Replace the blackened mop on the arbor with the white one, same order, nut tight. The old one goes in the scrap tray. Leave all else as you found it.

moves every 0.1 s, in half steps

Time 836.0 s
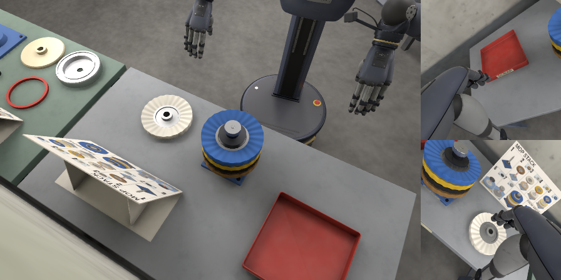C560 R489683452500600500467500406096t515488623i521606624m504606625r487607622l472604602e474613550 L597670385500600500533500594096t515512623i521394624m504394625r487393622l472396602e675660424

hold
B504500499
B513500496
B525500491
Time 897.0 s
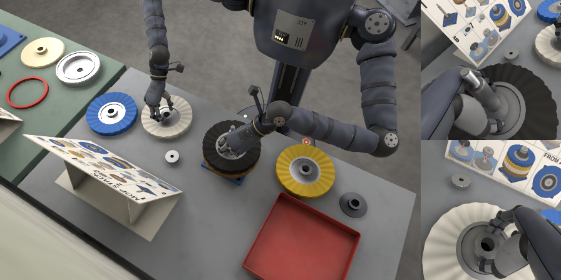C560 R449741420525596485448500415044t515517624i523576625m506577625r490540566l479539560e442660521 L511721374486596525587500549045t515483624i524423625m506423625r490460566l479461559e617694359

Rt500503500i500495500m500495500 Lt500496500i500505500m500505500
Rt500503500i500501500m500499500 Lt500501500i500505500m500505500
Rt500506500i500498500m500497499r500500499 Lt500495499i500502499m500503499
Rt501519496i499491498m500491497r500500497l500500498 Lt501482496i499508498m500508497r500500497l500499498
Rt502530491i499484497m499485495l501500497 Lt502469491i498514496m499513495
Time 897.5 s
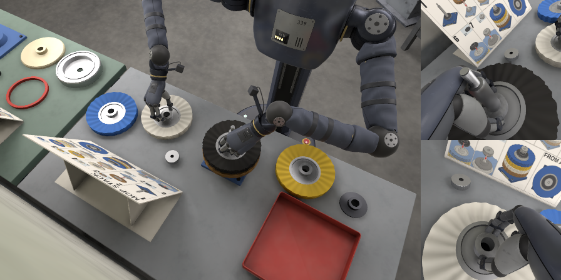C560 R449741420525596485448500415039t515521624i524574625m506574625r490540564l478539558e442660521 L511721374486596525587500549039t515481624i524427625m506427625r490460565l479461558e617694359

Rt503532489i498483496m499483494r500500497 Lt503466490i498516497m499516495r500500497l501500497
Rt503533489i498481495m499482494r500500497l501501497 Lt503467490i498517496m499517495r500500497l501499498
Rr500500497 Lr500500497l501499498
Rr500500497l500500498 Lr500500497l500500498
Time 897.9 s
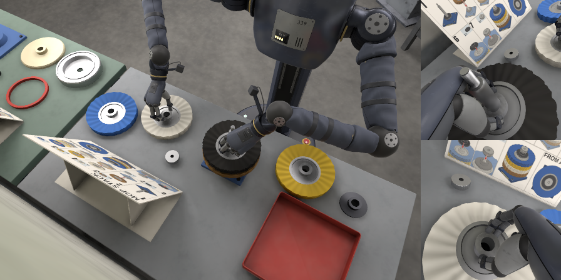C560 R449741420525596485448500415037t515521624i524574625m505573625r490540561l479540555e441660521 L511721374486596525587500549037t515480624i523428625m505427625r490460561l479460555e617694359

R500494500i498482496r500500497l500500498 L500492500500498500500r500500497l500500498
R500486500 L500480500e497484493
R500470500500498500500r500501497l500501498 L500454500500496500500r500499497l500499498
R502452500500496500500 L502426500500492500500
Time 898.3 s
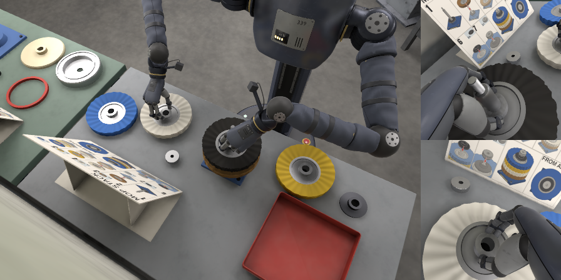C560 R449738420525596485448500414037t515521624i523573625m505573625r490540558l479540553e442660522 L511717374486596525586499551037t515480624i523428625m505428625r490460559l479460553e616691358

R504434499500494500500 L504404501500490502500
R505422497500492500500r499501499l500501499 L504394501500488500500t503466489r500499499l500499499
R509418494500490500500 L502394500500488500500
R512418492500488500500 L502394500500488500500
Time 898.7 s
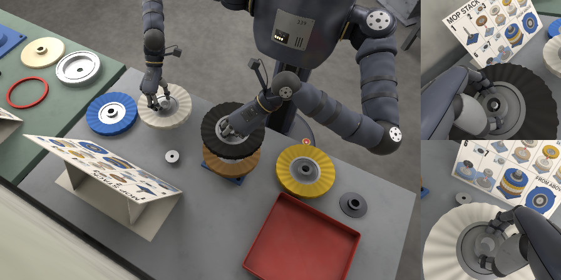C560 R451721419526596487454500411037t515521624i523573625m505573625r490542556l478542551e444659526 L511692374483596523581500559037t514480624i523428625m505428625r490458557l478458551e611681354

R516420489500488500500m501483495r500502499 L513410484500488500500t504467489r499499499l500500499
R521422485500490500500 L531438453500486500500
R526422480500490500500 L547470427500486500500e556478492
R533426475500488500500 L554492414500488500500
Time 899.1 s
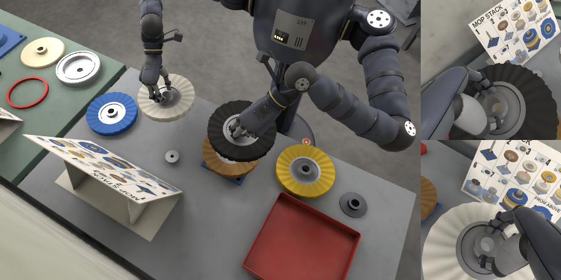C560 R454706416527596489461500408037t515521624i524573625m507573626r490543556l478542551e443658525 L517682365481596522575500566037t515480624i523428625m505428625r490458556l478458551e615673352

R538432470500488500500 L556502410500488500500
R540436469500488500500 L554508414500488500500
R545442465498488500500 L553508416500488500500
R551450462498490500500e481470446 L553508416500488500500e529502507
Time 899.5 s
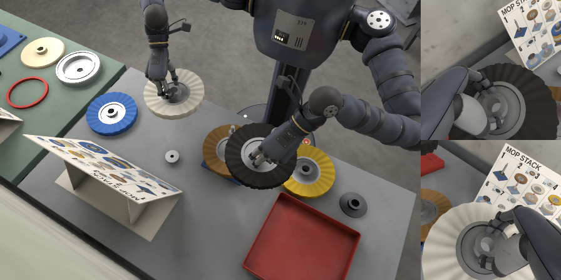C560 R465691408528596491470500404037t514521624i524573625m507573626r490543556l478542551e439655516 L531684343479596520568499574037t515480624i523428625m505428625r490458556l478458551e629674353

R556456459500490500500e482462440 L554510414498488500500e549500509
R557462455500490500500 L556514414498488500500
R561472454500490498500 L556514414500488502500
R563478454500490498500 L553520418500486502500
